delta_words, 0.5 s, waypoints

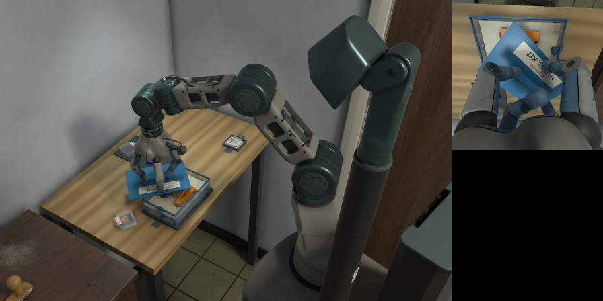R -198 941 991, -1 100 0, -97 -1 -26, 45, tips 0 -31 158, 49 0 157, 0 34 159, 24 0 99. Base. Camera 1827, 0 65 76, 100 0 0

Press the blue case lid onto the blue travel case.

R right 48 down 5 near 7 ccw 38 close 15t500507498i499500499m500491497r500500500 B500500500
